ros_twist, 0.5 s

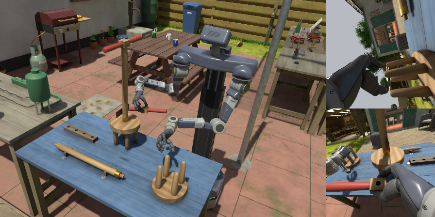R 286 -378 916, 18 72 -67, 97 -24 0, 37, tips 15 19 124, 24 68 126, 6 73 125, -10 43 56, -22 42 51. L 598 -32 909, 65 71 -25, -76 59 -28, 59, tips 15 -10 124, 21 -84 125, 4 -85 125, -13 -85 122, -27 -83 111. Base. Camera 1607 397 1827, -78 -37 -51, -46 89 7

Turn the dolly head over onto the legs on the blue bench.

right_twist: {linear: {x: 0.000, y: 0.000, z: 0.000}, angular: {x: 0.00, y: 0.00, z: 0.00}}
right_gripper: {position: 0.022}
right_thumb: {thumb_x: 0.000, thumb_y: 0.000, thumb_z: 0.000}
right_index: {index_x: 0.000, index_y: 0.000, index_z: 0.000}
right_middle: {middle_x: 0.000, middle_y: 0.000, middle_z: 0.000}
right_ring: {ring_x: 0.000, ring_y: 0.000, ring_z: 0.000}
right_little: {little_x: 0.000, little_y: 0.000, little_z: 0.000}
left_twist: {linear: {x: 0.044, y: -0.004, z: -0.026}, angular: {x: 0.71, y: 0.07, z: -0.11}}
left_gripper: {position: 0.060}
left_thumb: {thumb_x: 0.000, thumb_y: 0.000, thumb_z: 0.000}
left_index: {index_x: 0.000, index_y: 0.000, index_z: 0.000}
left_middle: {middle_x: 0.000, middle_y: 0.000, middle_z: 0.000}
left_ring: {ring_x: 0.000, ring_y: 0.000, ring_z: 0.000}
left_little: {little_x: 0.000, little_y: 0.000, little_z: 0.000}
cmd_vel: {linear: {x: 0.000, y: 0.000}, angular: {z: 0.000}}
